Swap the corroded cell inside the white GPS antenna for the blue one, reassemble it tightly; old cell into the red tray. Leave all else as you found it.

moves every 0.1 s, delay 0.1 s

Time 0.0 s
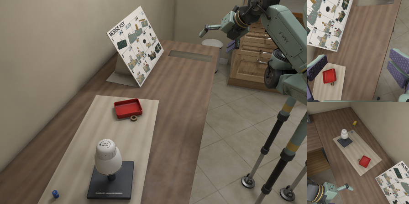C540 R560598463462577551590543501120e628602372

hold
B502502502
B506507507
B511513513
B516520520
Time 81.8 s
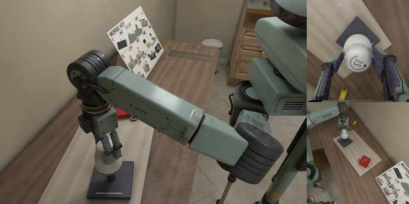C540 R467623349500600499574499433063e548590321

R499500499500446500500
R499501500501445500500e500502499
R500500500500446501500e499505497
R500500500500447500500e500502499
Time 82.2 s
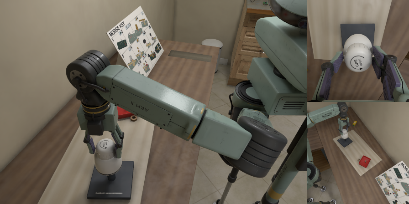C540 R467623349500600500600500508063e549588322

R500500500500446500500e500501500
R500500500500446500500e500500500
R500500500500446500500e500500500
R500500500500446500500e501498501
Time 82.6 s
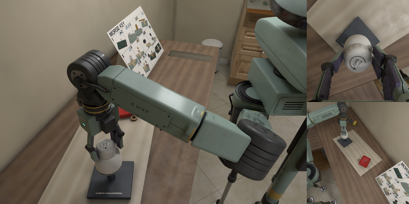C540 R467623350500600500563500577063e549589322

R500500500500446500500e500500500
R500500500500446500500e500499500
R500500500500446500500e500500500
R501500500500446500500e500499500
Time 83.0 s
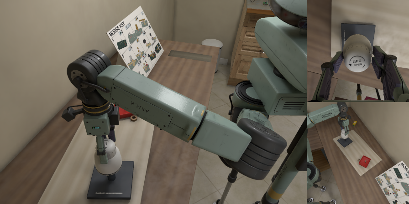C540 R467623349500600500497500600063e549589322

R500500500500447500500e498503499
R500500500500445500500e500499500
R500500500500446500500e499501500
R500499500500445500500e501498501
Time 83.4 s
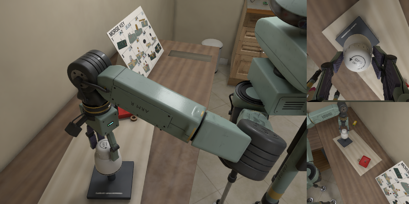C540 R467623349500600500426500567063e549589322

R500500500500446500500e499501500
R500500500500445500500e501498501
R500501500501446500500e500500500
R500500499500446500500e501498501
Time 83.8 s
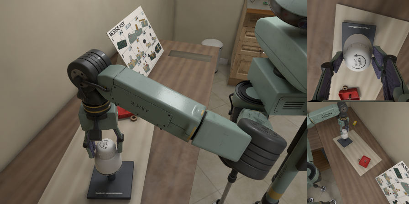C540 R467623350500600500402500482063e549588322

R500500500500450500500e498503499
R500500500500468500500
R500500500500488500500
hold
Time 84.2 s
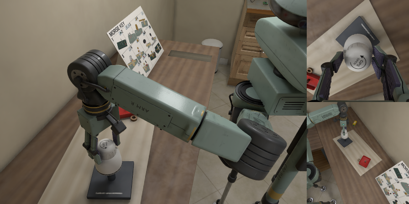C540 R467623349500600500435500424063e549589322

hold
R500500500501506500477
R500500500501514500500e496508497
R500500500500531500500
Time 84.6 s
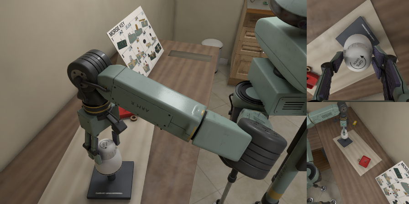C540 R467623349500600500434500425062e549589322

R500500500499546500500
R500501500500552500500
R500501500500555500500
R500501500500554500500e495509497
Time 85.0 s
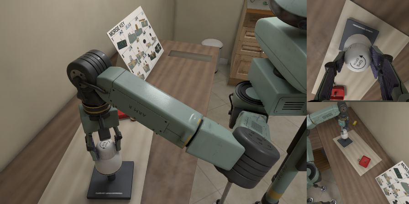C540 R467623349500600500403500476053e546595320

R500501500500554500500e498503499
R500501500500554500500
R500501500500554500500e500500500
R500501500500554500500
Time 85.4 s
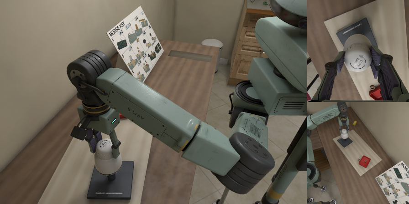C540 R467623349500600500416500554053e544598319

R500501500500555500500e501498500
R500501500500556500500
R500501500500554500500e501499500
R500501500500554500500e501498501
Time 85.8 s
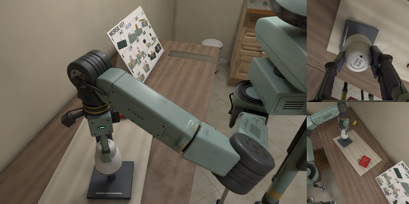C540 R467623349500600500482500598053e544598319

R500501500500555500500e499501500
R500501500500554500500e500500500
R500501501500554500500
R500501501500554500500e499498501
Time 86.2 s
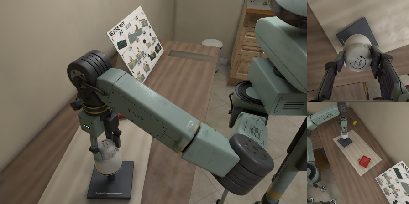C540 R467623349500600500559500581053e545598319

R500501500500554500500
R500501500500554500500e502496501
R500501500500555500500
R500501501500554500500e500499500
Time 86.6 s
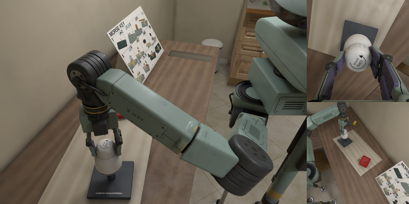C540 R467623349500600500599500513053e545597319

R500501500500555500500e501498500
R500501500500554500500e500501500
R500501500500555500500e500500500
R500501500500555500500
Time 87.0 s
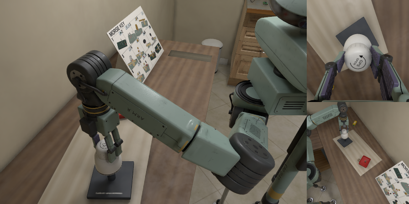C540 R467623349500600500578500437053e544598319

R500501500500556500500e501499500
R500501500500555500500
R500501500500550500500e497506499
R500501500500532500500
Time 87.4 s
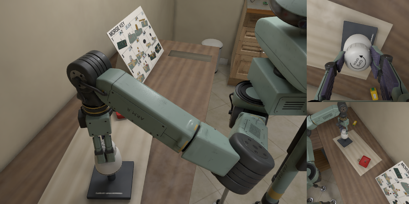C540 R467623349500600500508500400053e544598319

R500501500500512500500
hold
hold
R500501500500494500510
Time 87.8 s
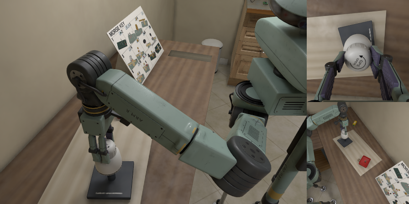C540 R467623349500600500479500402053e543599319

R500501500500486500500
R500500500500472500500
R500499500500460500500
R500499500500454500500
